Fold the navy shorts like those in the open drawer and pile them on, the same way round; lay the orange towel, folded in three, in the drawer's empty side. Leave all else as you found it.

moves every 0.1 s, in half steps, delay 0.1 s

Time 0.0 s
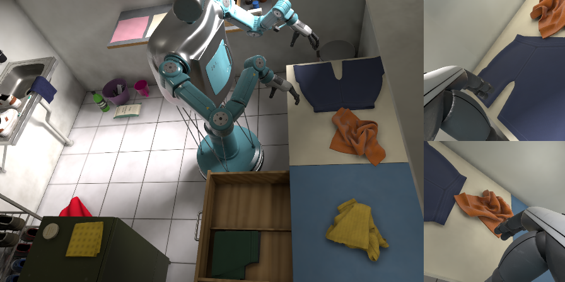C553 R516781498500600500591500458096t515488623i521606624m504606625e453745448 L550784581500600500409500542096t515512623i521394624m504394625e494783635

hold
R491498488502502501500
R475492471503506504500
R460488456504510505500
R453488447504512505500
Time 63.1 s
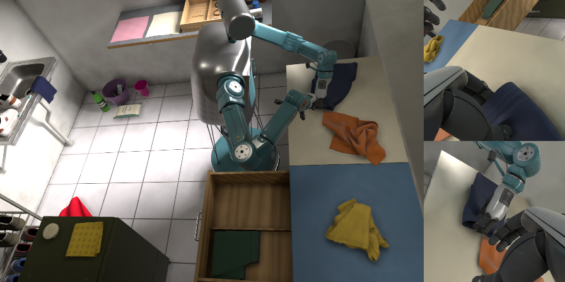C553 R539791483501600500562500579050t515514625i521579625m504580625e473761417 L559823519502600505530494595023t515473624i521434625m504434625e537791600

L501506503i500498501
Lt500500501i500501501m500502500
Lt501494498i499503499m500502499
L501506503t501485496i499509497m500505498
Lt502482495i499510497m500506498
Lt501484495i500509497m500506498
L502504501t502480492i500512496m500507498
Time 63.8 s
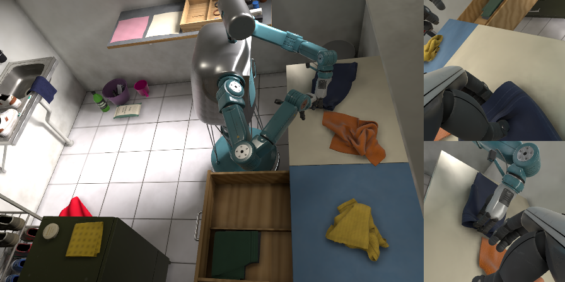C553 R539791483501600500562500579050t515514625i521579625m504580625e473761417 L559823520502600506530494595006t516461622i520441624m504439624e537791600

L501504503t502481491i500514494m501508497
L501504503t502481492
L501506503t503477488i499517493m501508497
L501506503t503475487i498519492m500509497
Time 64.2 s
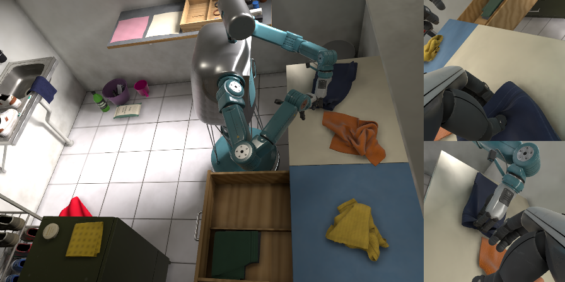C553 R539791483501600500562500578050t515514625i521579625m504580625e473761417 L559823520502600505530494595001t517457621i522442623m505442623e537791600

L500506504t503473485i498520491m500510496
Lt504472484i499522490m500511496
L503506504t505471484i502523490
L503506504m500511495
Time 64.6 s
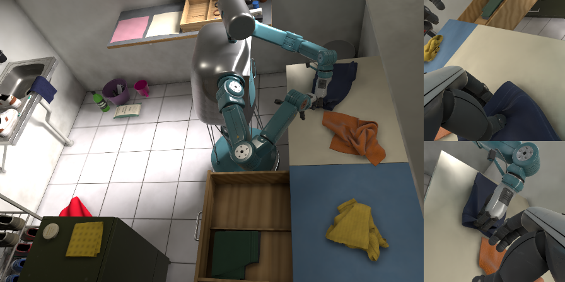C553 R539791483501600500562500578050t515514625i521579625m504580625e473761417 L559823520502600505530494595000t517457621i521442624m505443624e537791601

Lt503470483i498524489m500511495
Lm500511495
L501506503t504469483i499525488m501511495
Lm501511495
Lt504469482i499526488m501512495
Lm501512494
Lt504468481
Li498527487m502512494
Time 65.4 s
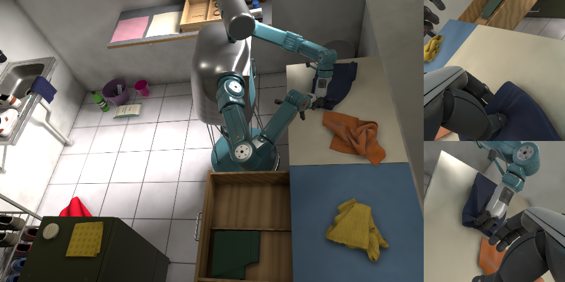C553 R539791483501600500562500578050t515514625i521579625m504580625e473761417 L559823521502600505530494595000t517457622i521443625m503446624e537791601

hold
L500500500500500500500
L502496501t503467481
L501492503499500502500
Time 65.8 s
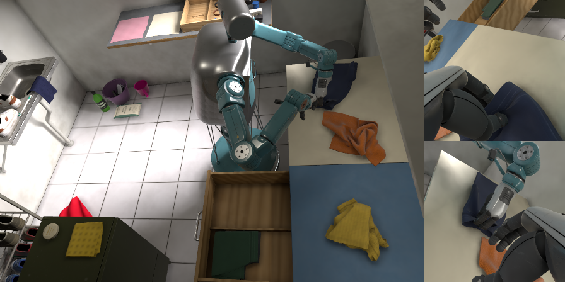C553 R539791483501600500562500579050t515514625i521579625m504580625e473761417 L559822521502600505530495595000t518457622i521443625m505446624e537791601

L501484503497498501500i498527486
L501476503497498501500t503466480m499512493
L501474503497500501500
L502474501497500501500
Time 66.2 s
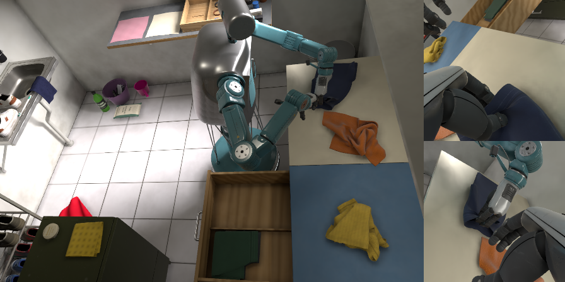C553 R539791483501600500562500579050t515514625i521579625m504580625e473761417 L559818521501600504529496595000t517457622i521443625m503447624e538790602

L500474500496500503500
L500474500
L500476500497500501500t504466480m503510495
L500478500497500501500
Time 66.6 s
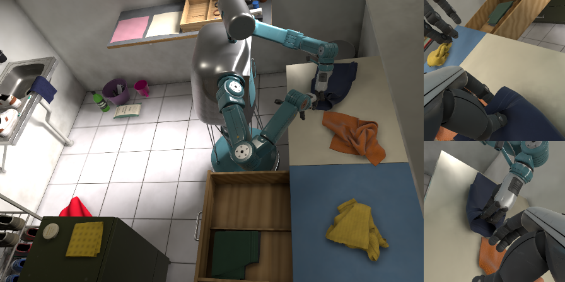C553 R539791483501600500562500578050t515514625i521579625m504580625e473761417 L559813521500600501529499596000t517457622i521443625m502448623e539788602

Li498528486
L502496501m502511494
hold
Lt503465479i497529485
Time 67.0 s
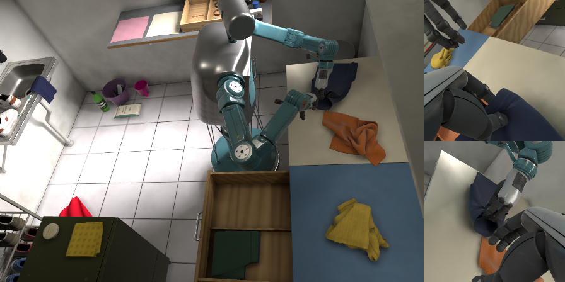C553 R539791483501600500562500578050t515514625i521579625m504580625e473761417 L559811521500600500530500596000t518457622i522443626m503449624e539787602

hold
hold
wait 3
L497490501
L499480502
